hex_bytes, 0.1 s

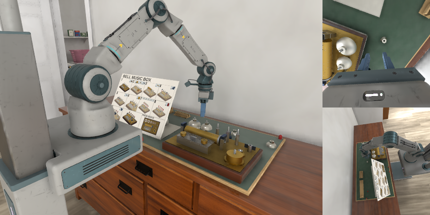R 214 345 971, 0 100 1, 28 -1 96, 38. Base. Camera 462, 0 31 95, 100 0 0

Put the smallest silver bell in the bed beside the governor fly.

85386889C800800800A85800800800
